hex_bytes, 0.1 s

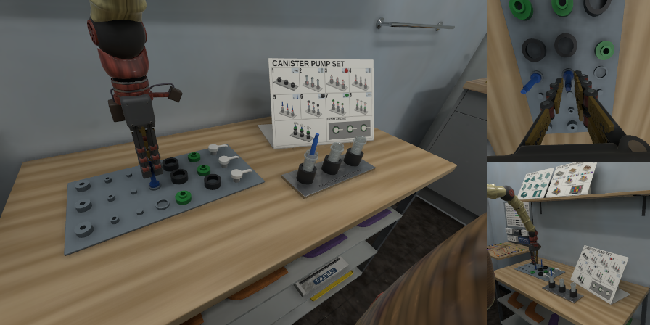R -207 323 429, 0 100 0, 49 0 -87, 21. Base. Camera 397, 3 57 82, 100 -6 0

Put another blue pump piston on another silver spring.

800800800800800800EFE800800800
